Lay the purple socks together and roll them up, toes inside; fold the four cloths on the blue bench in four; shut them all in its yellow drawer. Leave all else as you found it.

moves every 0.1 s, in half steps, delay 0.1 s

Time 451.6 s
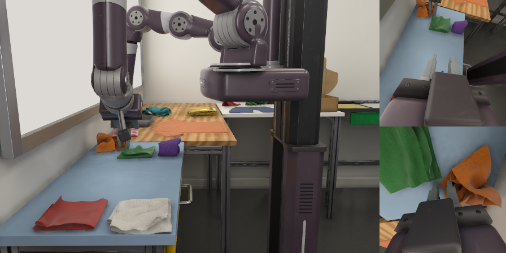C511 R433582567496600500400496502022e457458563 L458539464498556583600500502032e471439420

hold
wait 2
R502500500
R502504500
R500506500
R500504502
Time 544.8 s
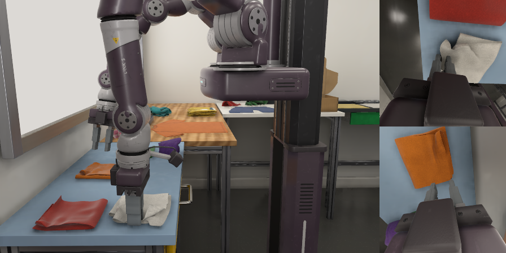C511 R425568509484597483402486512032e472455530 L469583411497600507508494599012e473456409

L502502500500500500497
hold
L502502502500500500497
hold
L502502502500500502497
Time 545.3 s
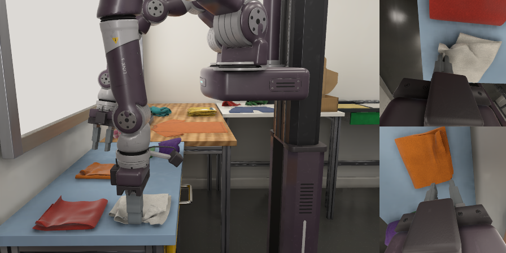C511 R425568509484597483402486512032e472455530 L469583411498600507508494599004e473456409

hold
L502502502500500500500
hold
hold
L502492504500500500504
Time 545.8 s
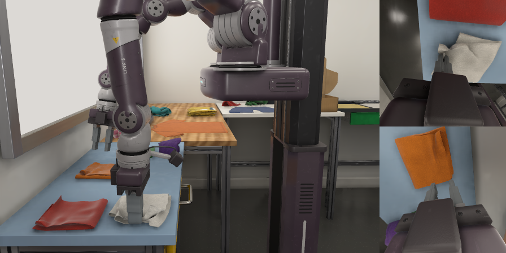C511 R425568509484597483402486512032e472455530 L469583412497600507508494599003e473456409

L502486508
L500478510
L502474512
L502476508
L504484506
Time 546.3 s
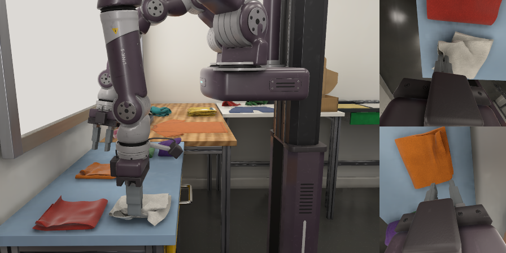C511 R425568509484597483402486512032e472455530 L469577413497600507508494599003e473451411

L502492504
L502496504
hold
hold
hold
L502488508502500500500
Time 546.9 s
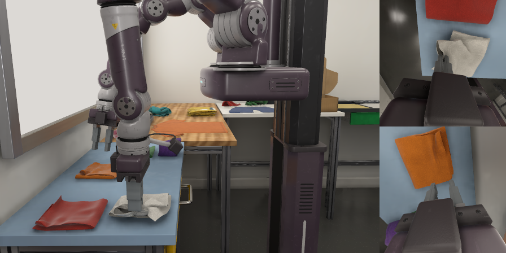C511 R425568509484597483402486512032e472455530 L469576414497600507508493599003e473450411

L500476518504498500500
L500468528508498500500
L501464534510498500500
L503468542510496500500
L503474546508496500500
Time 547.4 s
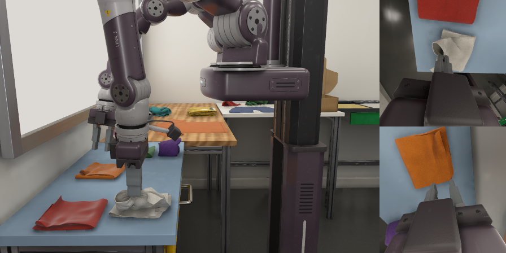C511 R425568509484597483402486512032e472455530 L468568421497599513506487599003e471442414

L501480548506496500500
L501486548506496500500
L501490540
L502494530504498502500
L502496516
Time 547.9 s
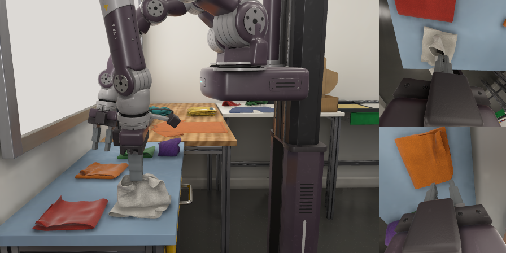C511 R425568509484597483402486512032e472455530 L468565431497599517503483599003e469439421

hold
hold
hold
L502490508498500500500
L502482516496500498500
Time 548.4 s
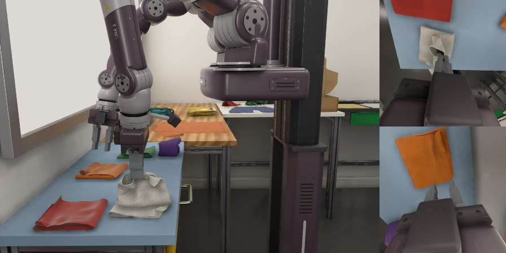C511 R425568509484597483402486512032e472455530 L468564432496598517503483599003e469438422

L502474524494500498500
L502468530492498500500
L502468532492498500500
L505474534492500500500
L503482538490500500500
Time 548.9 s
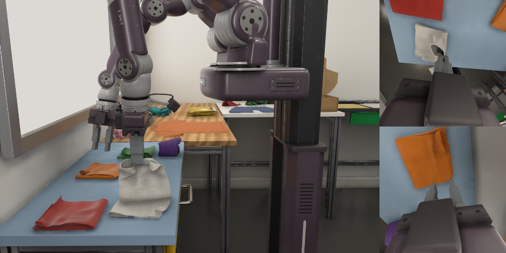C511 R425568509484597483402486512032e472455530 L467557439497599511502490599003e470431431

L503490540488500500500
L505502540490500500500
L505512536492500500500
L502514526494500500500
L502512516496500500500
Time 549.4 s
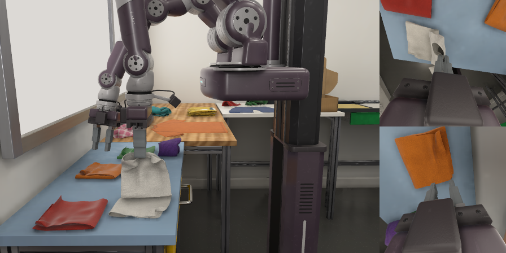C511 R425568509484597483402486512032e472455530 L468558450497600501502499600003e472431449

L502506508
hold
hold
hold
L502492506498500500500
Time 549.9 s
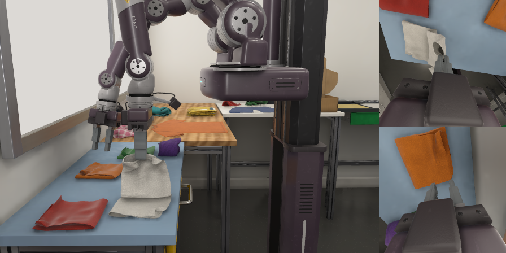C511 R425568509484597483402486512032e472455530 L468559450497600500502500600003e471432450

L502484512496500500500
L502478518494500500500
L502476522494500500500
L502480526492500500500
L502488528490500500500
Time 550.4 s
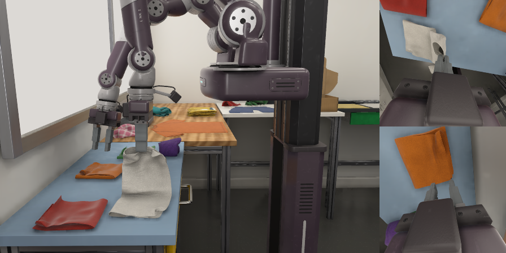C511 R425568509484597483402486512032e472455530 L468554455497600496502504600003e473428456

L502496530490500500500
L502500530490498500500
L502502524490498500500
L502502516
L502500506498500502500
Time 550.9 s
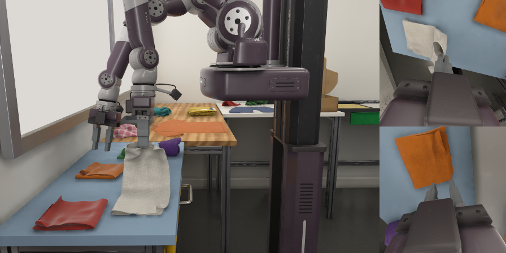C511 R425568510484597483402486512032e472455530 L468554462497599486501514599003e471427469

hold
L502500500
hold
hold
hold
L504510502
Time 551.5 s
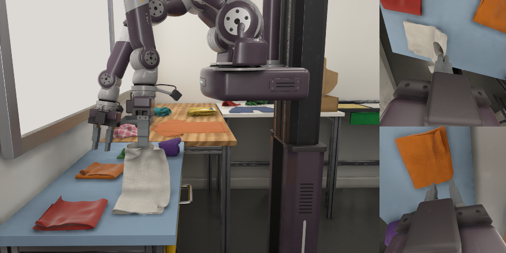C511 R425568509484597483402486512032e472455530 L468554463496599486501514599003e471428470

L504524502
L504532498502500500500
L504530490506500500500
L504516476510500500500
L505500464514500500500
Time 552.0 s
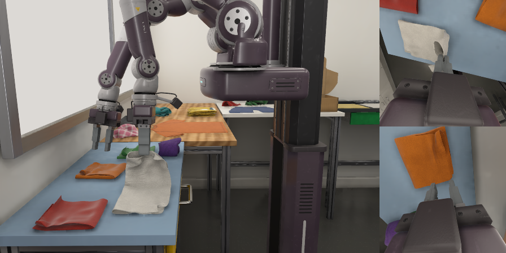C511 R425568510484597483402486512032e472455530 L468561461497599489501511599003e468434467

L505492458516500500500
L503494456516502500500
L501500458514502500500
L503506458516500500500e501510424
L501512460516500500500e497516422
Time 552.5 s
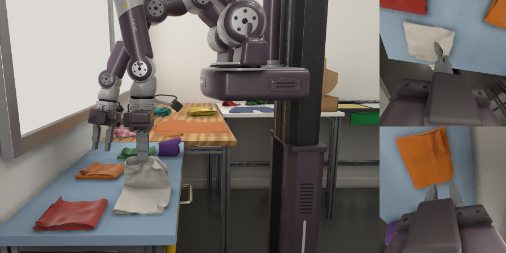C511 R425568509484597483402486512032e472455530 L469561449497600503502497600003e469434445

L501516460516502500500
L501520464516502500500
L501524466516500502500
L502526468514500502500
L502526472512500500500
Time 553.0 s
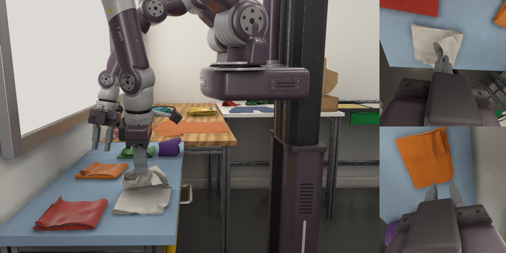C511 R425568509484597483402486512032e472455530 L469566440497598518502482598003e467440428

L502522478510502500500
L502514484506502500500
L502506492502500500500
hold
L502498504
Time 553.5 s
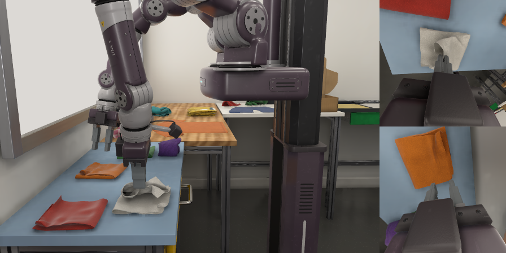C511 R425568509484597483402486512032e472455530 L469571433498597525502475597003e467446417

hold
hold
hold
L500502496506500502500
L500504490512500502500
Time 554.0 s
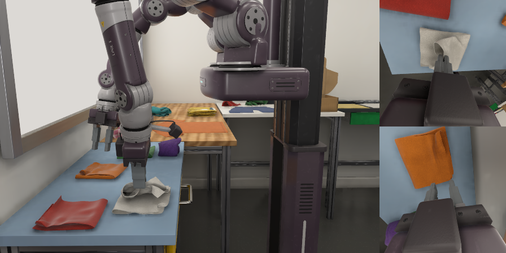C511 R425568509484597483402486512032e472455530 L469571433498596527502473596003e467447416

L502508482516500502500
L502510480520500502500
L502512480520500500500
L502516482520502500500
L502520486520502500500
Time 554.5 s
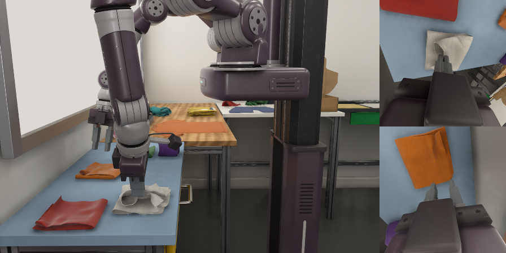C511 R425568509484597483402486512032e472455530 L468575428497590544503457590003e472454403

L502522490518500500500
L502518492512500502500
L502510496508500502500
L502504500504500500500
L502500502
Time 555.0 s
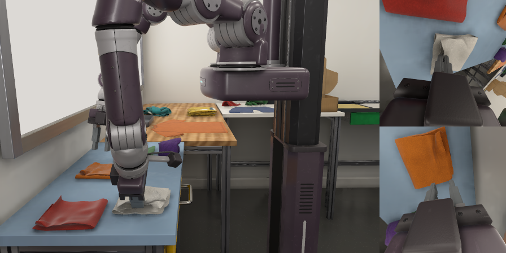C511 R425568509484597483402486512032e472455530 L468579426498585553503447585003e474462398

hold
hold
L502498502500500500515
hold
hold
hold
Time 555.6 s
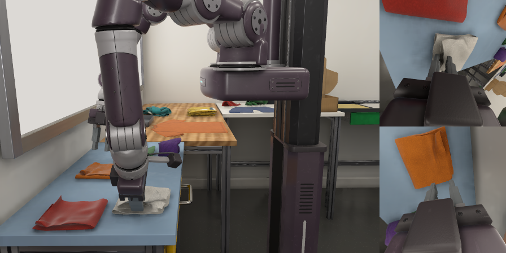C511 R425568509484597483402486512032e472455530 L469579426498585553503447585018e474462398

L502494498
L502486492
L502476488496500500500
L502468488490500500500
L502466492480500500500
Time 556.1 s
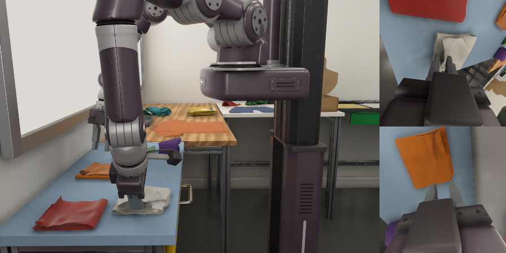C511 R425568509484597483402486512032e472455530 L469576423498586551503449586018e475456398

L500466498470498500500
L498466500466498501500
L500466500466500501500
L502470502470500500500
L504478502478500500500
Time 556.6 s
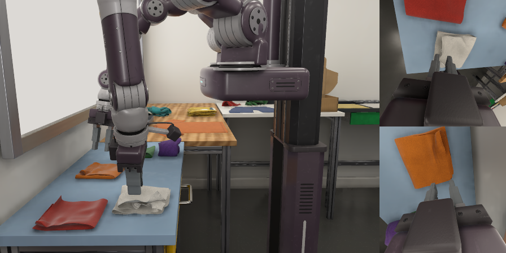C511 R425568509485597483402486512032e472455530 L468568422496596528502472596018e473443408

L506486502486500498500
hold
hold
hold
hold
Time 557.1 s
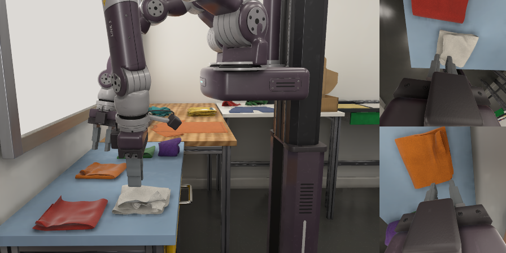C511 R425568509484597483402486512032e472455530 L468565422497598517502483598018e473439413

hold
hold
L502498504
hold
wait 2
B497500500
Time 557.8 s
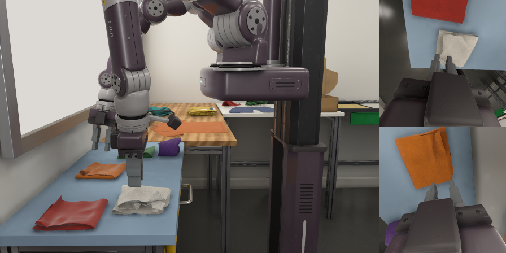C511 R425568509484597483402486512032e472455530 L468565422497598518502483598018e473439414

B486500500
L506498502 B472500500
B459500499
B449500499
B443500500
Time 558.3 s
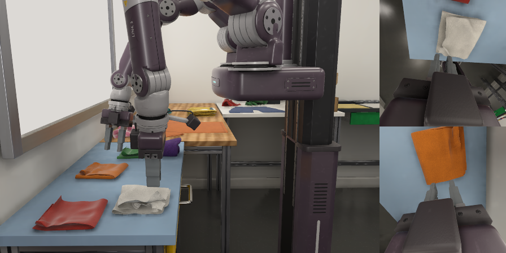C511 R442568509485597483402486512032e490455530 L485564422497598518502482598018e490438413

B441500500
B443500499
B449500499
B459500500
B471500500
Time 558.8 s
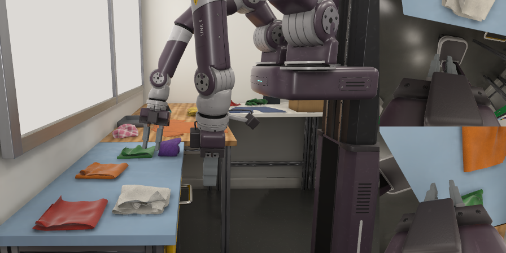C511 R471568509484597483402486512032e518455529 L514564422497598518503483598018e517439413

B485500500
hold
hold
hold
hold
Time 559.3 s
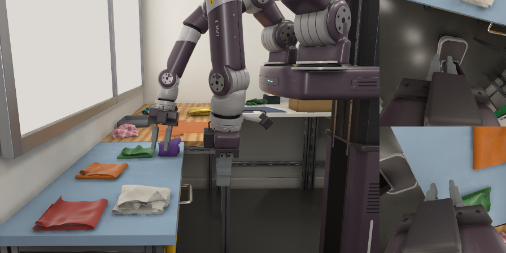C511 R474569509485597483402486512032e521455529 L517565422497598518502483598018e521439413

hold
hold
hold
hold
L502500512498508504512
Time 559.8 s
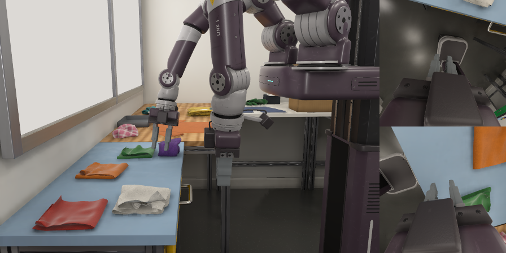C511 R474568509484597483402486512032e521455529 L517565422497598518503483598018e521439413

L504500524494516508500
L503502534492520512500
L505502542492524514500
L507504544492528514500
L507504542490528514500
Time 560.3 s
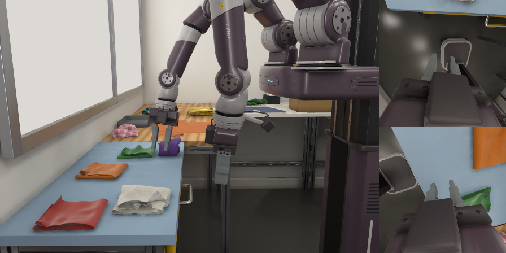C511 R474568509484597483402486512032e521455529 L517566431490599513524490597030e525440423

L507504542490528514500
L507504544492530514500
L507504544492528514500
L505504544492528514500
L505504542492528514500
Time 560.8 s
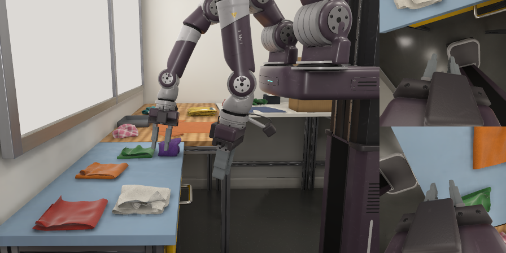C511 R474568509484597483402486512032e521455529 L518567442479597508549503587030e530442437

L505504542492528514500
L505506542492528514500
L503506542492528516500
L499510544492528516500
L497514546490528514500
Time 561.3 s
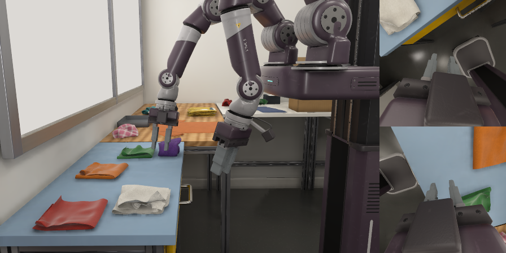C511 R474568509484597483402486512032e521455529 L518570454468594507569518570030e531447449

L493520546488526514500
L491524546488526514500
L489526548488526512500
L489526550488528512500
L489526550488528514500
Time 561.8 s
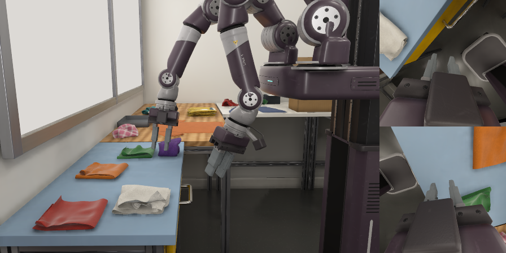C511 R474568509484597483402486512032e521455529 L515577467458591506581534548030e531456466

L487528550488528514500
L487528548488528514500
R502498500 L487526548488526512500
L487526548488526512500
L487526548488528514500
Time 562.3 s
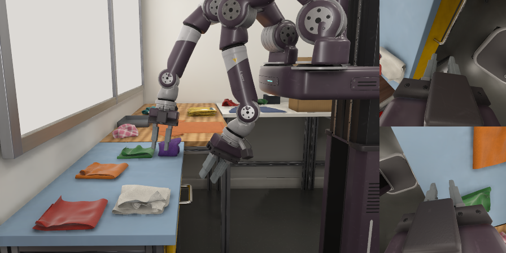C511 R474568509484597483402486512032e521455529 L511585481448585507584549522030e535467481

L487528546488528514500
L485528544490526512500
L479536538492520508500
L473544531494514506500
L472542519
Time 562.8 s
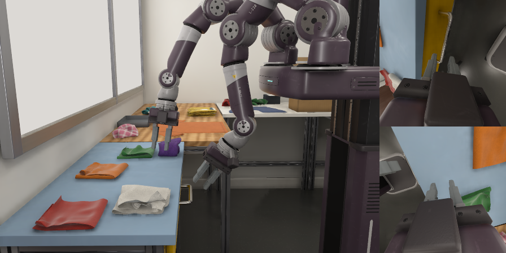C511 R474568509484597483402486512032e521455529 L505595492442581511581559499030e536479488

L478532508
L488516502
hold
hold
hold
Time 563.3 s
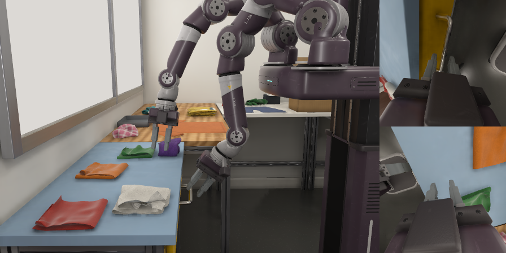C511 R474568509484597483402486512032e521455529 L502599493442581511581559499030e535484488

hold
hold
L502498498
L500498496
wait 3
L498504500
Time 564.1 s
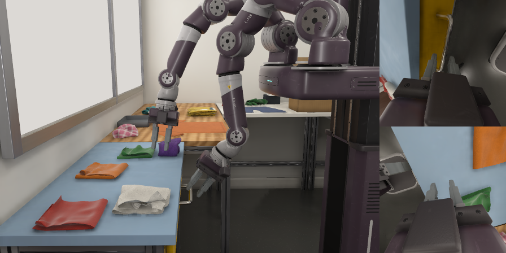C511 R474568509484597483402486512032e521455529 L502599492442581511581559499030e534484487

L494512502500502502500
L492516502
L488518502
L488522502
L488522502
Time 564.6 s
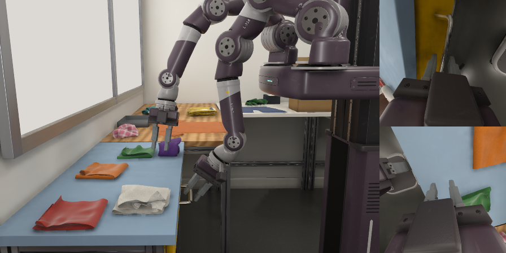C511 R474568509484597483402486512032e521455529 L499604493441580512581559498030e533489486

L490516502
L496510502
hold
hold
L500498498
hold
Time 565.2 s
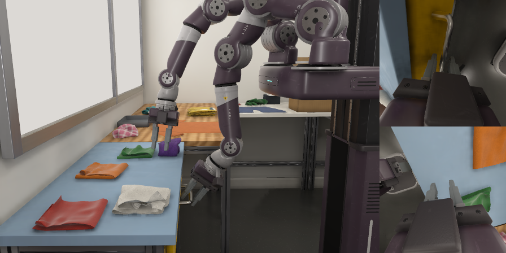C511 R474568509484597483402486512032e521455529 L497607494441580512581559498030e533492486

L502498500500500500496
hold
L502498500500500500496
hold
L500500500500500500496
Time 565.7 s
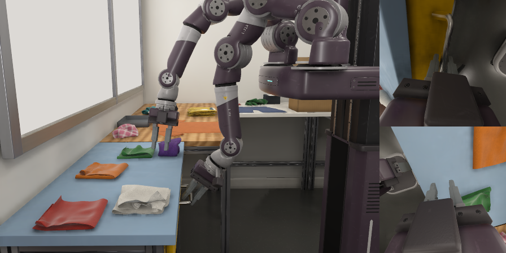C511 R474568509484597483402486512032e521455529 L497607494441580512581559498021e533492486

hold
L502498498500500500496
hold
L502498500500500500497
hold
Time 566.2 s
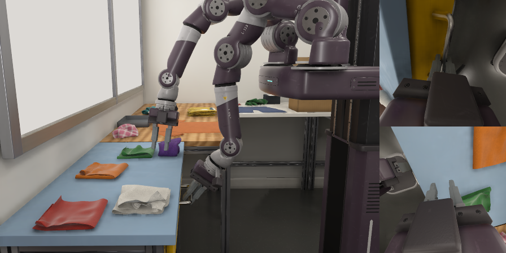C511 R474568509484597483402486512032e521455529 L497607494441580512581559498012e533492486

L504500500500500500497
hold
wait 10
L506500500
L510500500
L514500500
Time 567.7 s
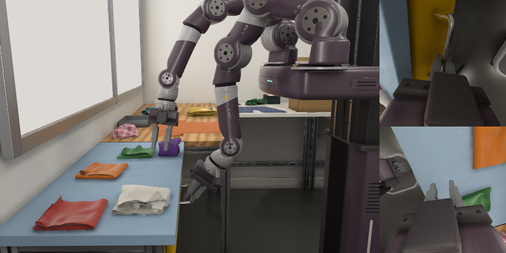C511 R474568509484597483402486512032e521455529 L497607494441580512580559499012e533492486

L518500500
L522500500
L526500500498502498500
L530500497
L528500497
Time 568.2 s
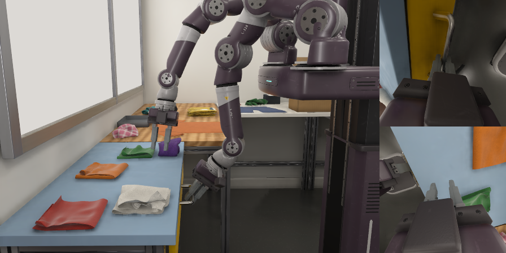C511 R474568509484597483402486512032e522455529 L500607494441580511580560499012e534492487

L524500498
L520500500
L516500500
L514500500
L512500500
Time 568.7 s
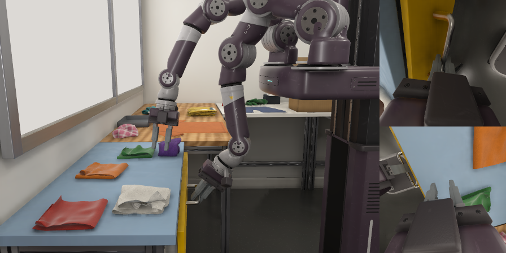C511 R474568509484597483402486512032e522455529 L504607494441580512581559499012e536492489

hold
hold
hold
L514500498498502496500
L528502497498502492500
L542502497498502488500
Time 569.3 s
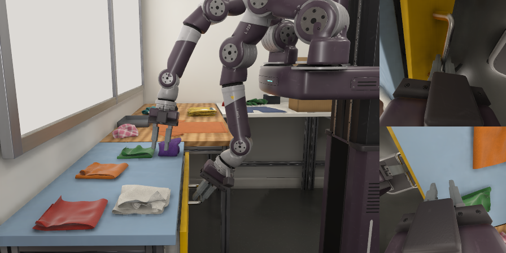C511 R474568509484597483402486512032e521455529 L506607494443581512582558499012e537491489

L550502497498502484500
L552502497498502484500
L550502497498502484500
L550502497498502484500
L546502497498502484500
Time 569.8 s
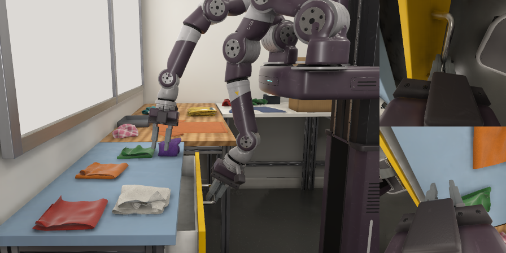C511 R474568509484597483402486512032e521455529 L518607493454588512589546499012e540488492

L544502497498502482500
L542502497498502480500e506488498
L540502497498502482500
L540502497498502482500
L542500497498504482500
